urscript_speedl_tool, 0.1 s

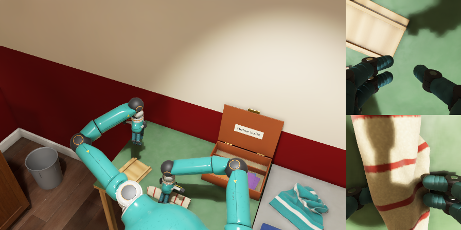R -15 1331 872, 0 100 -1, -45 -1 -89, 45, tips 0 -32 131, 12 29 131, -12 30 130. L -166 1161 1111, 1 100 1, 27 -1 96, 25, tips 0 21 145, 12 -20 146, -12 -21 146. Base. Camera 1336, 0 66 75, 100 0 0

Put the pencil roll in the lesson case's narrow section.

speedl(in_tool([0.000, 0.000, 0.000, 0.00, 0.00, 0.00]), a=5) # right
rq_move(177) # right
set_thumb([0.000, 0.024, -0.008]) # right
set_index([0.000, -0.019, 0.000]) # right
set_middle([0.000, -0.010, 0.000]) # right
speedl(in_tool([0.000, 0.000, 0.000, 0.00, 0.00, 0.00]), a=5) # left
rq_move(205) # left
set_thumb([0.000, 0.000, 0.000]) # left
set_index([0.000, 0.000, 0.000]) # left
set_middle([0.000, 0.000, 0.000]) # left
set_base([0.000, 0.000, 0.00])
